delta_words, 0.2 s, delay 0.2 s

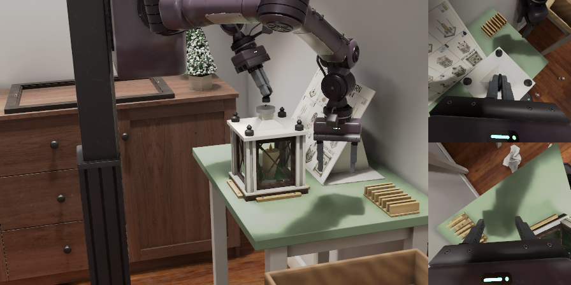R 282 548 1450, 0 100 0, -97 0 25, 66. L 128 400 1665, 41 87 -28, -57 0 -82, 7. Base. Camera 682, -1 31 95, 100 4 0

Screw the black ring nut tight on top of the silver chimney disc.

R right 0 L left 1 down 7 tipleft 1 close 7 B500500500
